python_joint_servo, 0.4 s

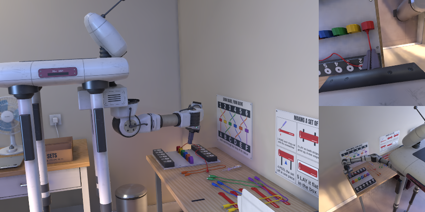R joints -11 86 -88 59 -83 94 -113, 691 429 64, -22 -1 -98, -6 100 1, 1. Torso joints 609. Base. Camera 43 -1409 608, 24 96 -16, 97 -25 -5
arm.servo_j([-0.194, 1.501, -1.532, 1.035, -1.444, 1.648, -1.964])
arm.gripper.move(0.001)
torso.move(0.609)
base.move(0.000, 0.000, 0.000)

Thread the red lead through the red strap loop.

arm.servo_j([-0.141, 1.473, -1.571, 1.216, -1.503, 1.571, -1.843])
arm.gripper.move(0.000)
